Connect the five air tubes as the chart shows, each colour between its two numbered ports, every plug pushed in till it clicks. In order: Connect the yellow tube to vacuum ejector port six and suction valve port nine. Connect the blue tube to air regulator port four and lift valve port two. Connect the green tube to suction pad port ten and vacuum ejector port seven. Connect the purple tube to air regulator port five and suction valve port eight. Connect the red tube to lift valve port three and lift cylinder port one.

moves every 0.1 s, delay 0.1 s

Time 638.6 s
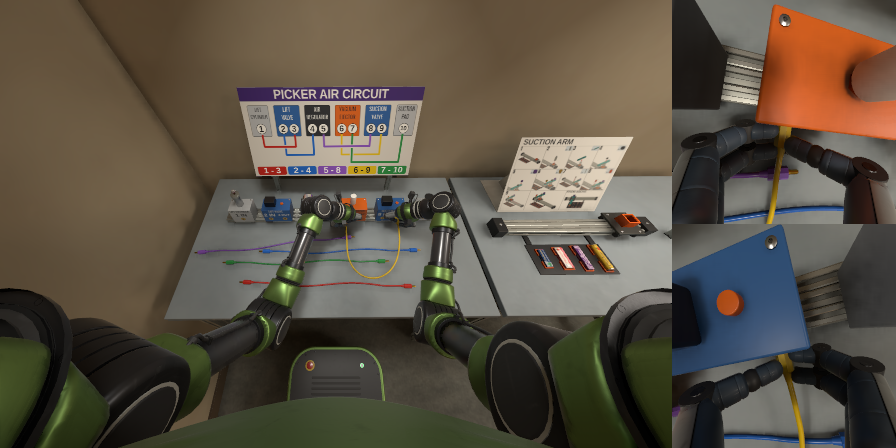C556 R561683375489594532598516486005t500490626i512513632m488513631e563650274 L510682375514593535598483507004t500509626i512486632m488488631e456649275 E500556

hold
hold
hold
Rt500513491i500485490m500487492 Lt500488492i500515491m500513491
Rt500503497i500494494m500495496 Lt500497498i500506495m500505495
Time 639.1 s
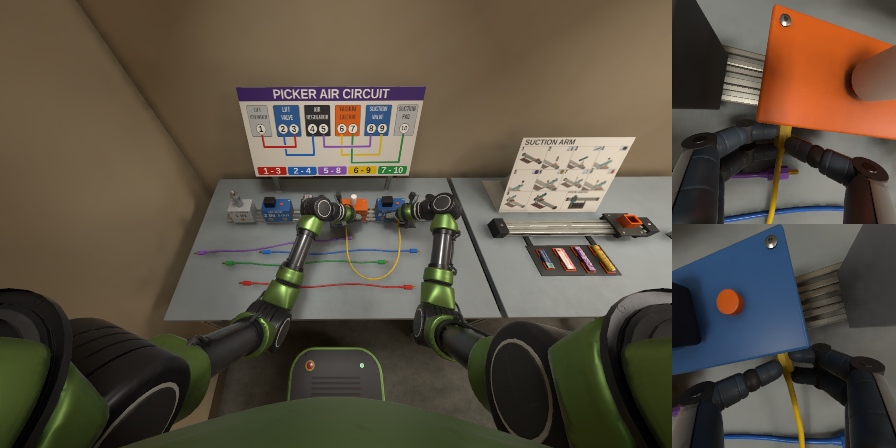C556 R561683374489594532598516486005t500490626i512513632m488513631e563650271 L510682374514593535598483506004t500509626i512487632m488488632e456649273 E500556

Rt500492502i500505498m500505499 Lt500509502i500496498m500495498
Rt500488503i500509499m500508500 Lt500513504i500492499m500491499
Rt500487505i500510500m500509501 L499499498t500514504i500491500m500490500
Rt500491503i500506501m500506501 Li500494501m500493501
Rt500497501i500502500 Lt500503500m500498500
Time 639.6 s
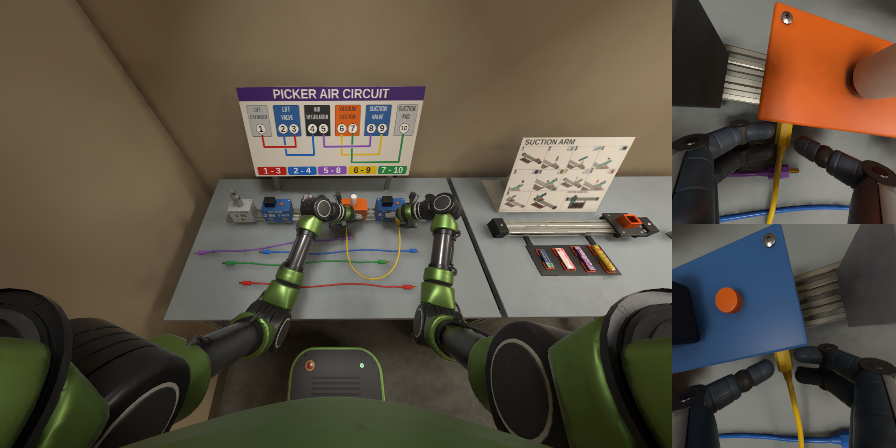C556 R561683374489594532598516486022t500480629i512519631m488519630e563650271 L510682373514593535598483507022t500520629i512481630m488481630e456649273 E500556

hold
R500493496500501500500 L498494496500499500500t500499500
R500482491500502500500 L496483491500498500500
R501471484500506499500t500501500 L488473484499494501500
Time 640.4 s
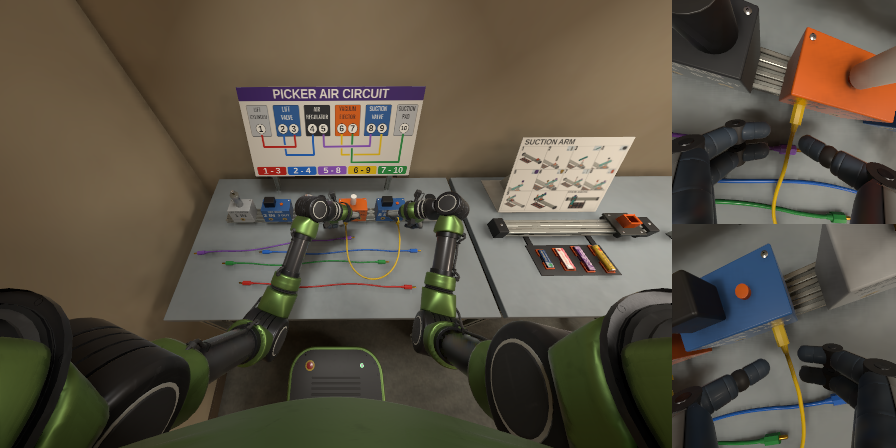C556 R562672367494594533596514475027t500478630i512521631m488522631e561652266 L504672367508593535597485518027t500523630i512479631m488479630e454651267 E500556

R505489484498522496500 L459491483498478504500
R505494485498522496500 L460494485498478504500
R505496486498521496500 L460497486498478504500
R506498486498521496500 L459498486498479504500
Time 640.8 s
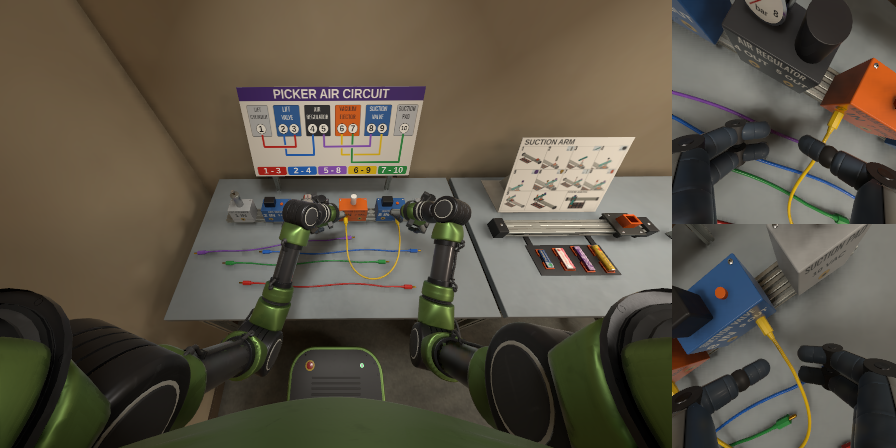C556 R564668362507595530586509450026t500478630i512521631m488521631e559653260 L490668361496594533590489542027t500522630i512479631m488479630e451653261 E500556

R506499487498522496500 L459500487498479504500
R505501487498522496500 L459501487498479504500
R505502487499522496500 L459502488498478505500
R505504487499522495500 L459504488498478505500
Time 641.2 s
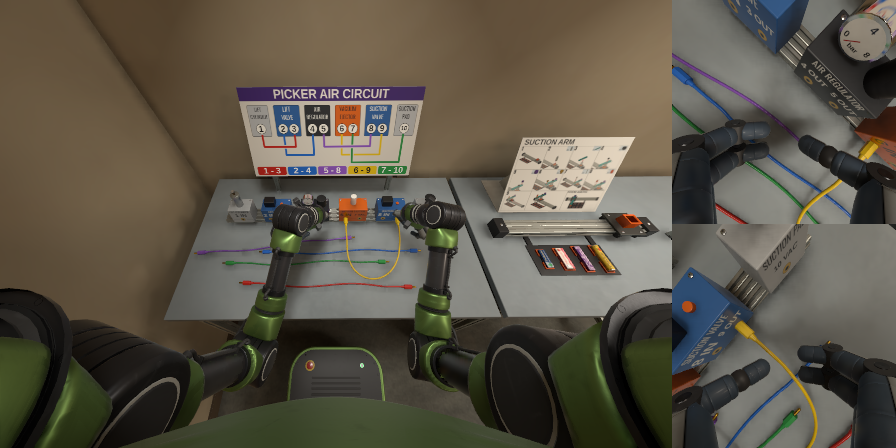C556 R567668357518595524571504430026t500478630i512521631m488521631e557654255 L475668357484595528577494564027t500522630i512479631m488479630e449654256 E500556

R505505488499522495500 L459505488498478504500
R506506488498522496500 L459506487498478504500
R506508488498521496500 L459508487498478504500
R506510488498522496500 L459510488498479504500
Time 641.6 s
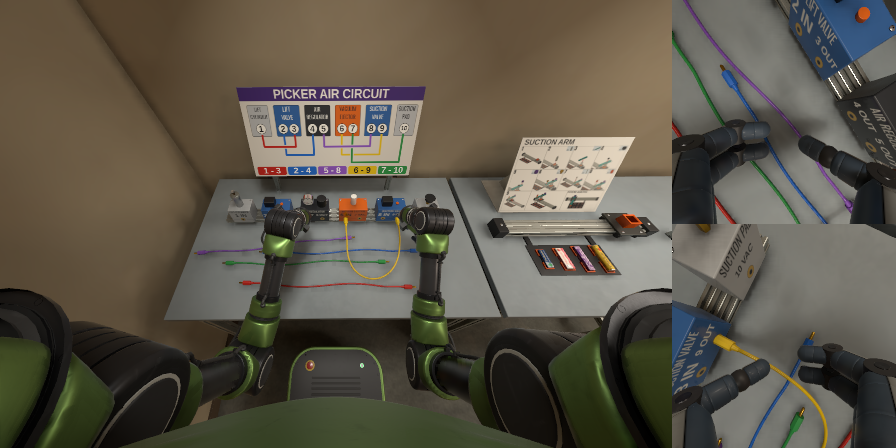C556 R569670353528594516550500414026t500478630i512521631m488521631e556655251 L461670353473594520558499582027t500522630i512479631m488479630e447655252 E500556

R505512488498522496500 L459512488498479504500
R506515488498522496500 L459515488497479505500
R506518488498521496500 L459518488498478505500
R506519489498519496500 L463519489498480504500
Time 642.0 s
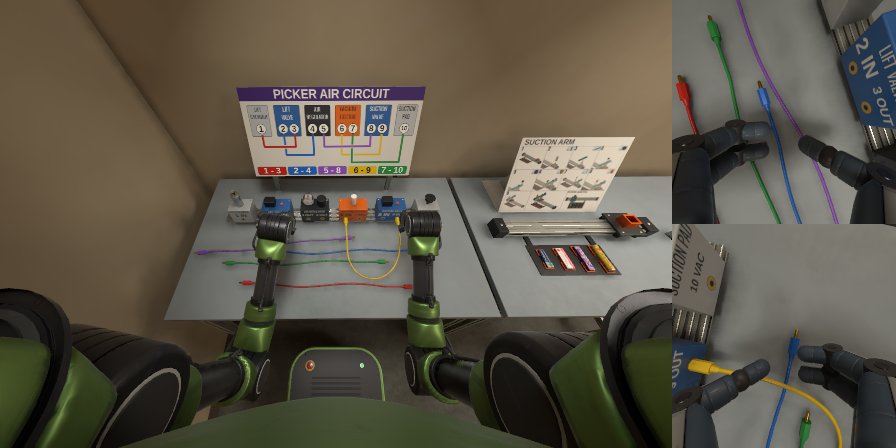C556 R571674349535593506526496404026t500478630i512521631m488521631e555655250 L447674349466593510535503593027t500522630i512479631m488479630e446655249 E500556

R504517491499516496500 L470517491499484503500
R503512494499511497500 L480512494499490502500
L490507496
R501502498
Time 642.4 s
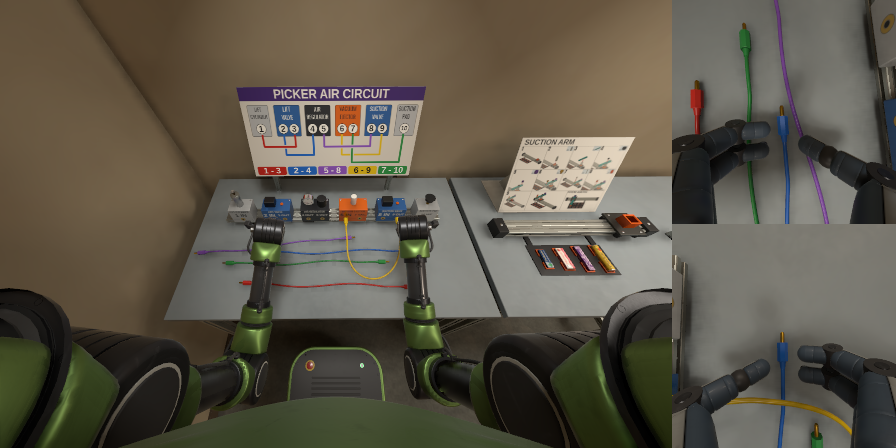C556 R573680346539592496506493400026t500478630i512521631m488521631e554655249 L436680346461592500516506599027t500522630i512479631m488479630e445655247 E500556

hold
hold
hold
hold
R500506499
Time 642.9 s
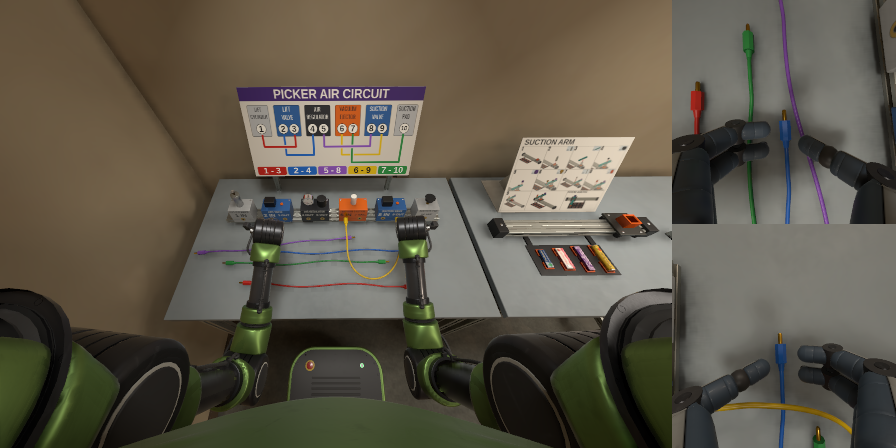C556 R573680346540592495505493400026t500478630i512521631m488521631e554655249 L435681346461592499514507599027t500522630i512479631m488479630e445655247 E500556

R500513499
R500521499
R500525499501499501500
R500524499
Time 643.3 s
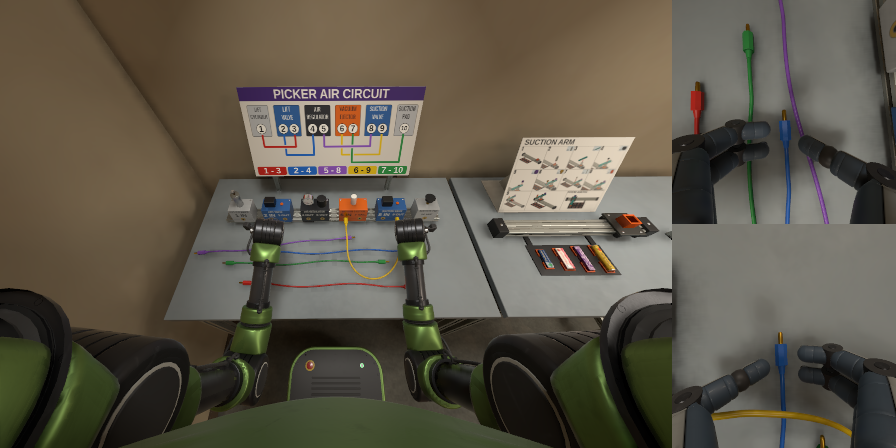C556 R573685346540592495505493400026t500478630i512521631m488521631e555655248 L435681346461592499514507599027t500522630i512479631m488479630e445655247 E500556

R500519499
R500510499500500500500
hold
hold
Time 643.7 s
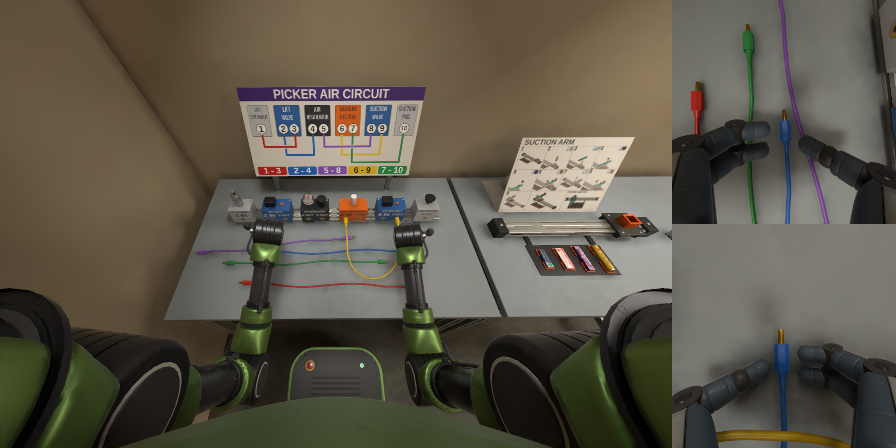C556 R573691346539592496505493400026t500478630i512521631m488521630e555655246 L435681346461592499514507599027t500522630i512479631m488479630e445655247 E500556

Rm500501500
hold
Rt500504500i500496500m500496501
Rt500505500i500495500
Ri500495500
Rt500505500i500495500m500496501
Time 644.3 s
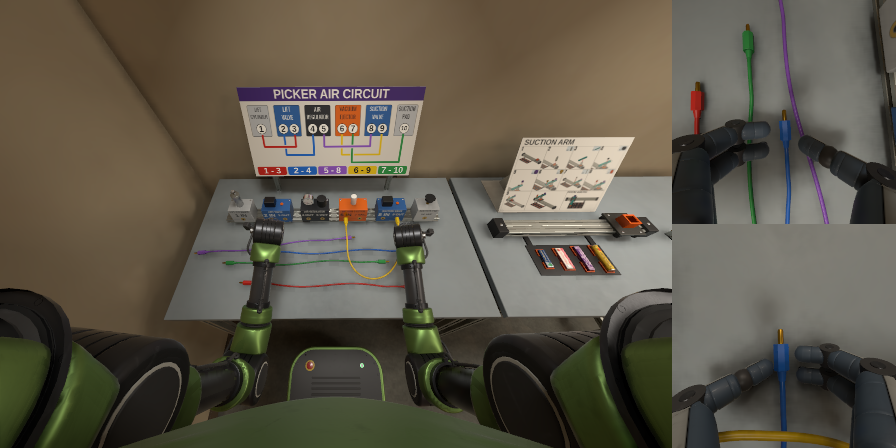C556 R573691346539592496505493400019t500482629i512518631m488518630e555655246 L435681346461592499514507599027t500522630i512479631m488479630e445655247 E500556

Rt500505500i500495500m500496501
Ri500495500m500496501
Rt500505500i500495500m500496501
Rt500499500i500500499m500496501
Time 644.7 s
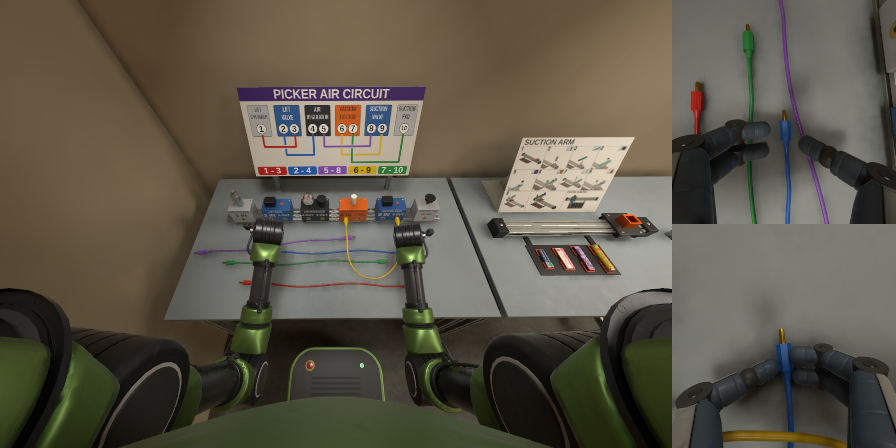C556 R573691346539592496505493400010t500487629i512514631m488514629e555655246 L435681346461592499514507599027t500522630i512479631m488479630e445655247 E500556

Rt500501500i500499499m500501501
Rt500507495i500493496m500496498
Rt500515490i500488494m500491495
Rt500519486i500484491m500486493
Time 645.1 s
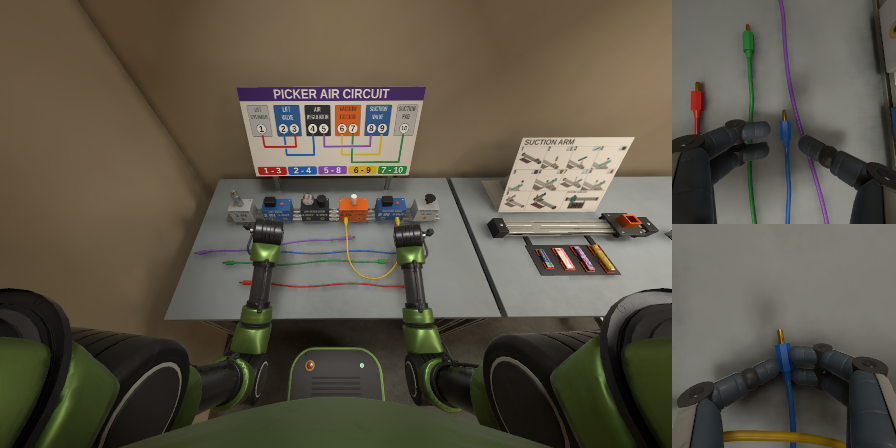C556 R573691346539592496505493400008t500488628i512513631m488514629e555655246 L435681346461592499514507599027t500522630i512479631m488479630e445655247 E500556

Rt500516488
Rt500515490
hold
hold
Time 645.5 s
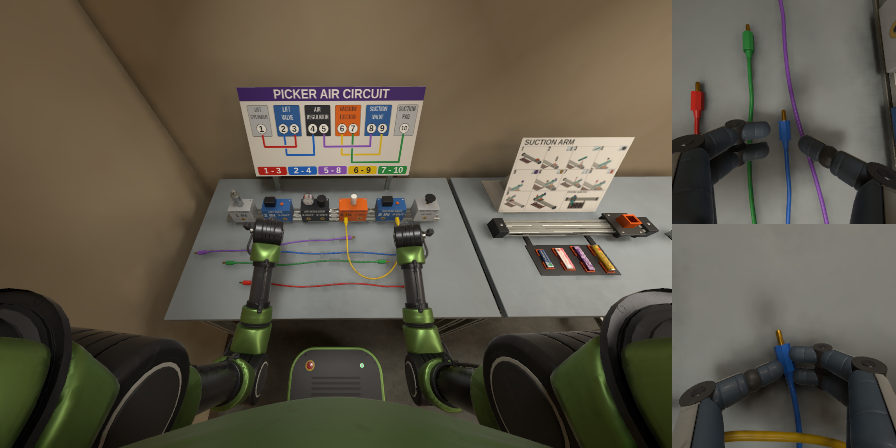C556 R573691346539592496505493400006t500491626i512513631m488514629e555655246 L435681346461592499514507599027t500522630i512479631m488479630e445655247 E500556

R500500500 L500498499
R499497500 L498495499500499500500
R491487499 L491490499500497500500
R484477499500499500500 L484486498500494501500
R484478499t500512493i500486492m500488494 L485489498
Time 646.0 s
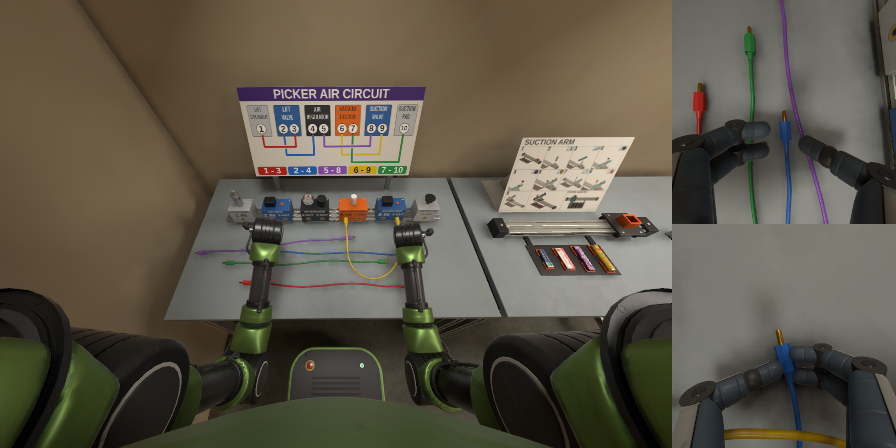C556 R572690346539592495505493400005t500491626i512513631m488514630e554655246 L434679346461592499513507599027t500522630i512479631m488479630e445655248 E500556

Rt500510495i500488493m500490495 L491494498
L497498498500499500500
hold
hold
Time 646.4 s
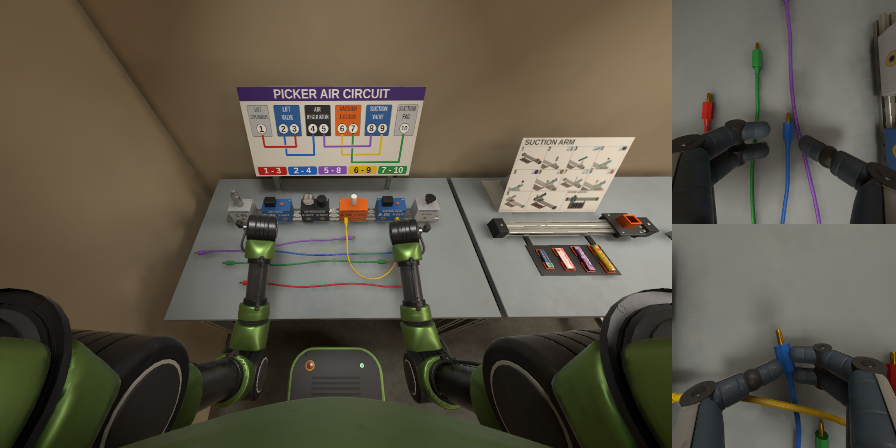C556 R569685346539592496506493400006t500491626i512513631m488514630e554655247 L430677345460592497509507599027t500522630i512479631m488479630e445655249 E500556

hold
hold
B500496500
B500484500
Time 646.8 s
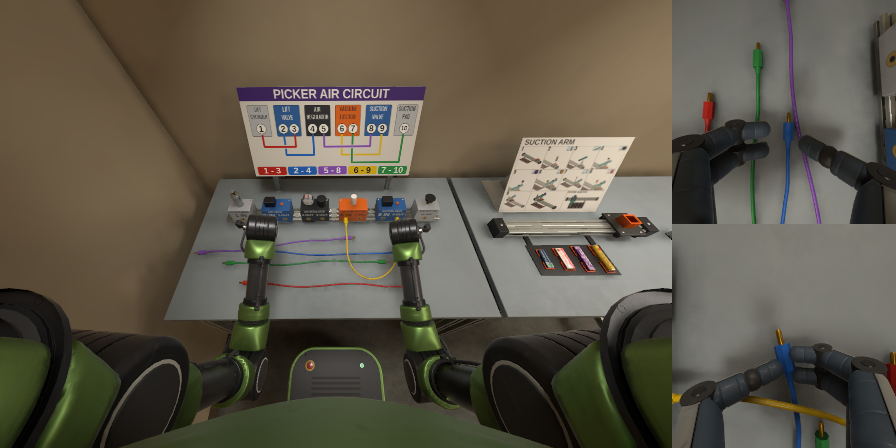C556 R568685346539592496506493400005t500491627i512513631m488514630e554655247 L430677345460592497509507599027t500522630i512479631m488479630e445655249 E500556

B500468501
B500454501
B500446501
B500447501
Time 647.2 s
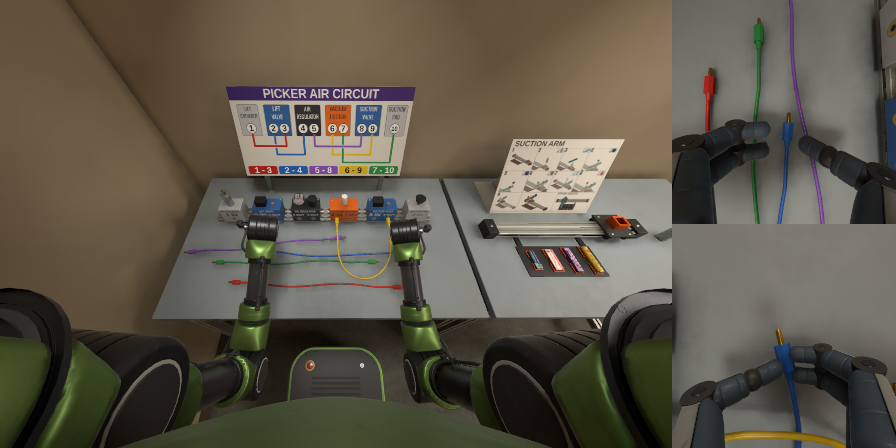C556 R570684346539592496506493400005t500491627i512513631m488514630e553655247 L431677345461592497509507599027t500522630i512479631m488479630e444655249 E500556

B500455501
B500470501
hold
hold
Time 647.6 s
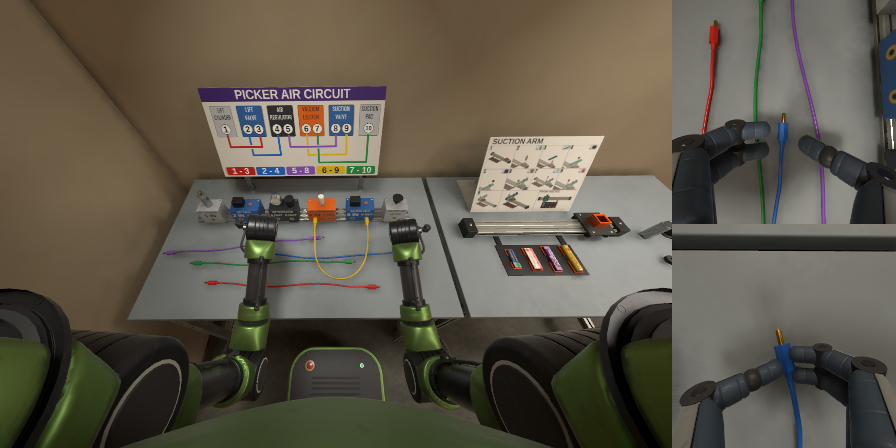C556 R567685346538592496506493400005t500491627i512513631m488514630e551655247 L428676345460591497508507599027t500522630i512479631m488479630e441655249 E500556

hold
hold
hold
hold
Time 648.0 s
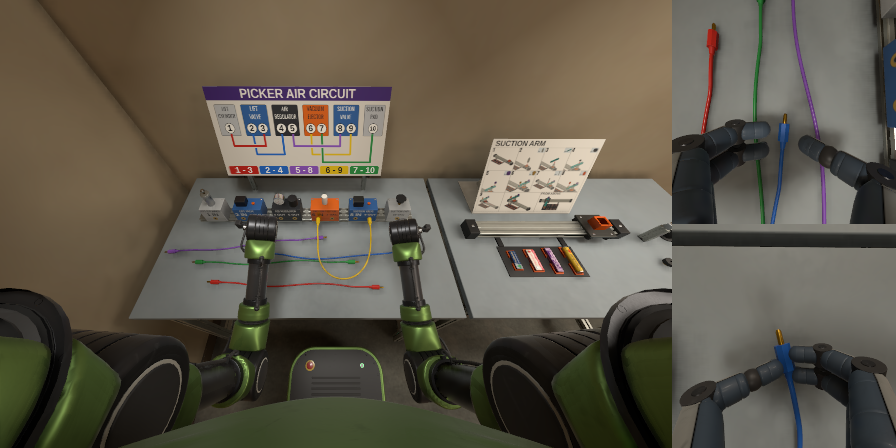C556 R569684346539592496506493400005t500491627i512513631m488514630e556655247 L431677345461592497509507599027t500522630i512479631m488479630e446655249 E500556

hold
hold
hold
hold
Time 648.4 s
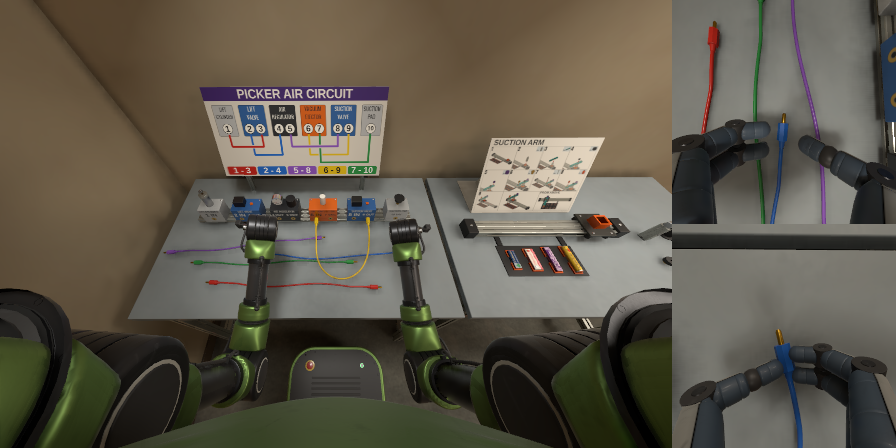C556 R568685346539592496506493400005t500491627i512513631m488514630e554655247 L430677345460592497509507599027t500522630i512479631m488479630e445655249 E500556

hold
hold
L501500499t500499500i500501500
L501505499500501500500t500495500i500505500m500505500
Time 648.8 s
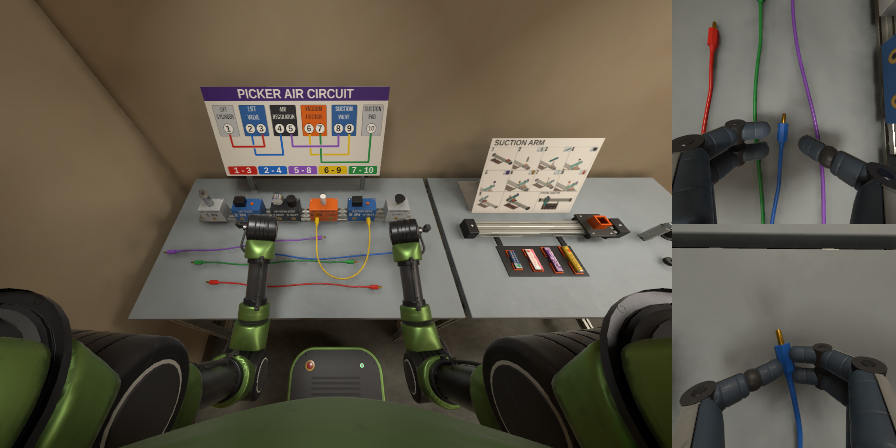C556 R568685346539592496506493400005t500491627i512513631m488514630e554655247 L430677345460592497509507599027t500522630i512479631m488479630e445655249 E500556

L502511498
L502518498500502500500t500495500i500505500m500505500
L503523497500502500500t500498499i500502499m500501499
L502526498t500493497i500505498m500505498
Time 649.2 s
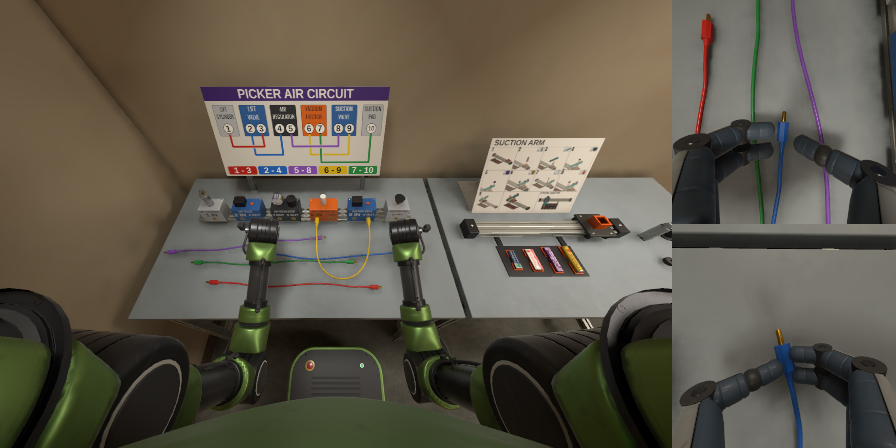C556 R569685346539592496506493400005t500491627i512513631m488514630e554655247 L431681345460592497510507599017t500517629i512484631m488483630e445655247 E500556

L502526498500502500500t500499500i500501500m500501500
L501522498
L501517498
L500509499
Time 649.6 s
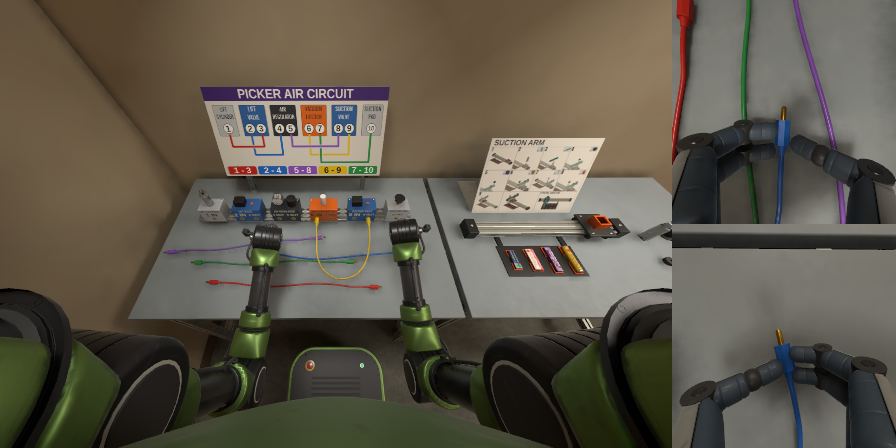C556 R568685346539592496506493400005t500491627i512513631m488514630e554655247 L431689344460592498512507599013t500515629i512485630m488485630e445656244 E500556

hold
hold
Lm500500501
Lt500496500i500504500m500503501
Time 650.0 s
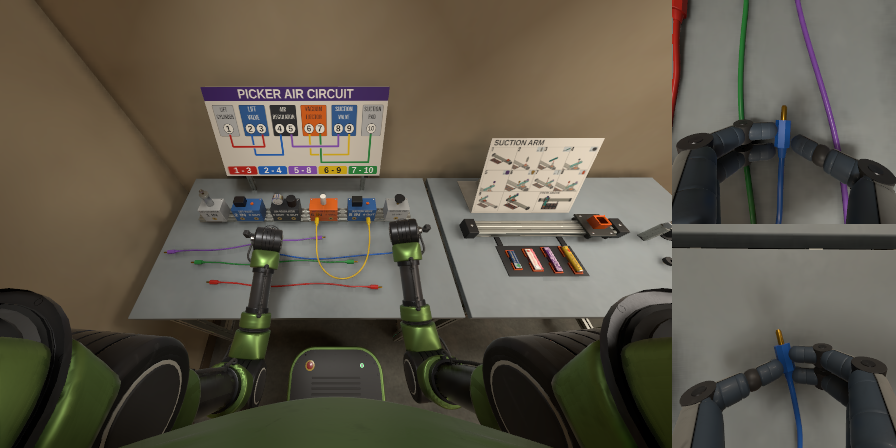C556 R568685346539592496506493400005t500491627i512513631m488514630e554655248 L431691345460592498512507599013t500516629i512485631m488485629e444656244 E500556

Li500505500m500504501
Lt500496500
Lt500500501i500501499m500499501
Lt500493495i500506496m500504498
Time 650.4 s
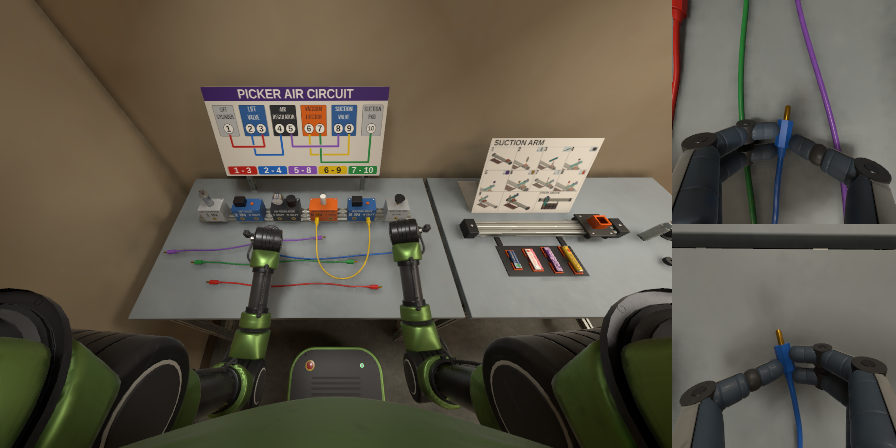C556 R568685346539592496506493400005t500491627i512513631m488514630e554655248 L431691345460592498512507599009t500513630i512487631m488487630e444656244 E500556

Lt500486490i500511493m500509495
Lt500482485i500515490m500514492
Lt500484488m500514493
hold
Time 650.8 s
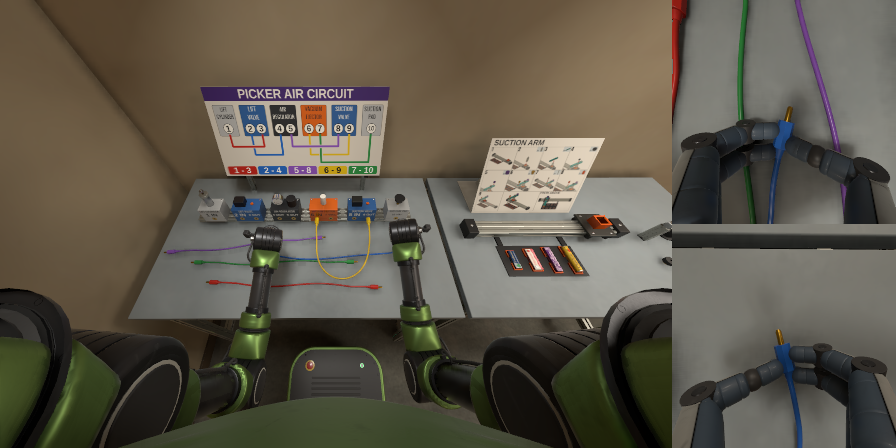C556 R568685346539592496506493400005t500491627i512513631m488514630e554655248 L431691345460592498512507599006t500510626i512487631m488486629e444656244 E500556

Lt500486491
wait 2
R500496499 L500498499
R500492498 L500493498
R500488493 L500482493
R500486484 L500471486t500489493i500513492m500512494
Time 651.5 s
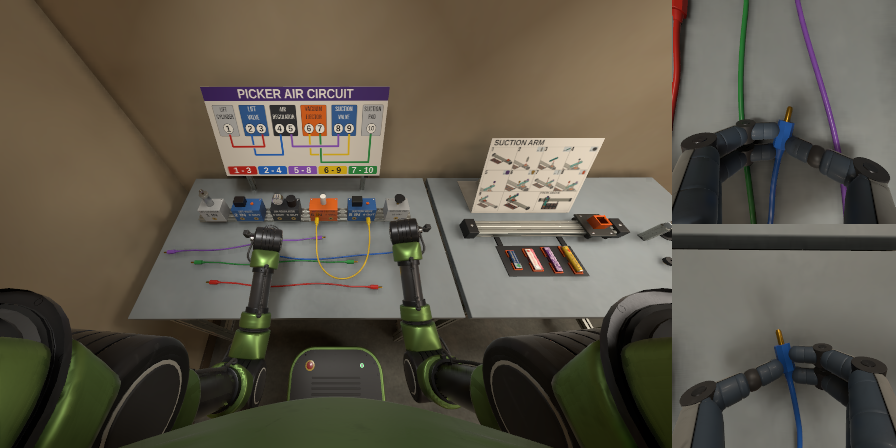C556 R568684346539592496506493400005t500491627i512513631m488514630e554655248 L431690344460592498512507599005t500510626i512487631m488487630e444656244 E500556

R499481468 L501462471t500491495i500511494m500510495
R497477454 L501459458
R492471445500498500500 L501460448500502499500t500490494i500512493
R486467445500495501500t500512493i500486492m500488494 L499462448500505499500t500488493i500514492m500512493
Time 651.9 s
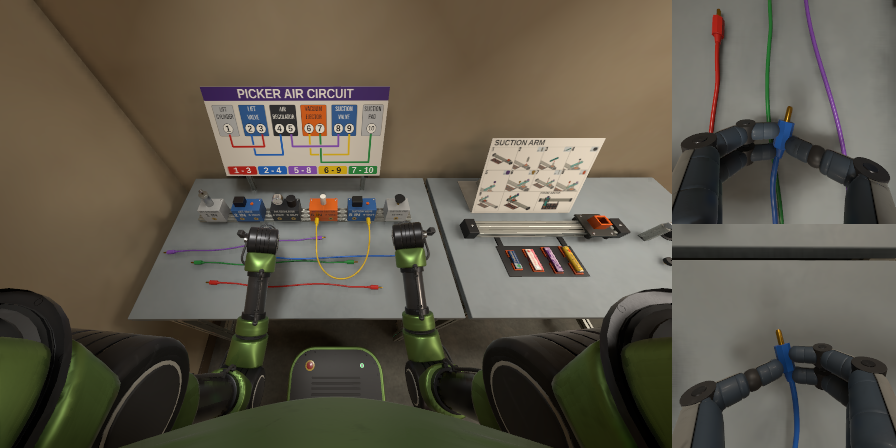C556 R568678337539592496506493400005t500491627i512513631m488514630e555656240 L432679336460592499512507599005t500510626i512487631m488487630e444656238 E500556

R474462456501489502500t500513491i500485491m500487493 L496461458501511498500t500486491i500515491m500513492
R461460471501483503500t500515490i500483490m500485492 L493459473501516497500m500514492
R449463488501480504500 L490462489501519496500
R442469500501479504500 L488468501501520496500
